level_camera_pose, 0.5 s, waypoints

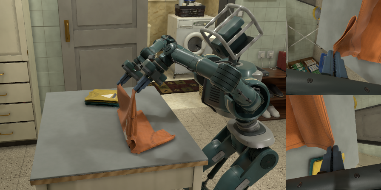R -114 538 1555, -68 71 -16, -70 -70 -16, 3. L -17 451 1240, -68 71 -15, 70 70 16, 4. Base. Camera 709, 0 36 93, 100 -1 0
R471635639432571484430430484003 L496613560432571485570570516004 B500500500

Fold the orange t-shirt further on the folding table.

R467639636432571484430430484005 L489617557432571485570570516006
